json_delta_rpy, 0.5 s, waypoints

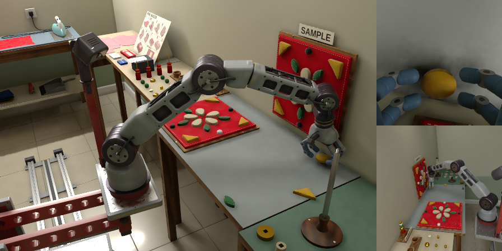R 980 -305 19, 14 1 -99, -36 93 -4, 49, tips 18 -32 132, 18 33 131, -18 32 131, -18 -32 131. Base. Camera 206 -1093 756, 28 82 -50, 93 -35 -5

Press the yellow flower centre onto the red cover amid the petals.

{"arm": {"position": {"x": -0.3, "y": -0.3, "z": -3.3}, "rotation": {"roll": 0.1, "pitch": 0.2, "yaw": -0.6}, "grip": 0.25, "thumb": {"thumb_x": 0.0, "thumb_y": 9.6, "thumb_z": -1.2}, "index": {"index_x": 0.0, "index_y": -10.5, "index_z": -1.0}, "middle": {"middle_x": 0.0, "middle_y": -10.4, "middle_z": -1.0}, "ring": {"ring_x": 0.0, "ring_y": 10.4, "ring_z": -1.0}}, "base": {"forward": 0.0, "left": -0.3, "turn_left": 0.0}}
